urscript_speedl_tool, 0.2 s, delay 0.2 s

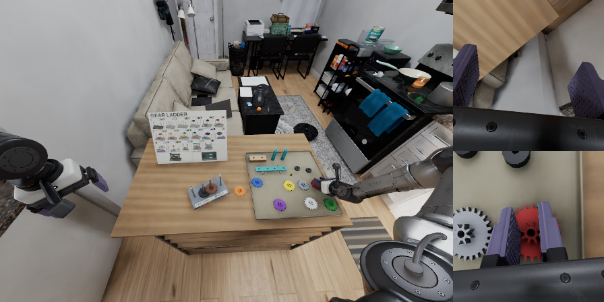R 492 716 392, -11 70 70, 99 0 15, 22. L -378 375 161, 0 100 0, -77 0 -64, 94. Base. Head -40 50. Camera 751, 0 77 64, 100 0 0

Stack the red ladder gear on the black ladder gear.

speedl(in_tool([0.047, -0.025, -0.049, 0.00, 0.00, 0.00]), a=5) # right
rq_move(254) # right
speedl(in_tool([0.000, 0.000, 0.000, 0.00, 0.00, 0.00]), a=5) # left
rq_move(0) # left
set_base([0.000, 0.000, 0.00])
set_head([0.00, 0.00])
